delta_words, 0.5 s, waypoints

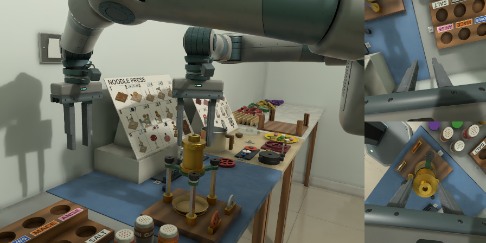R 44 228 777, 0 100 0, -100 0 -6, 65. L -270 255 791, 0 100 0, -56 0 -83, 38. Base. Camera 449, 1 22 98, 100 -5 0

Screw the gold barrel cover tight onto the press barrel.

R down 3 away 1 ccw 1 open 11 L right 0 tipaway 0 B499501500
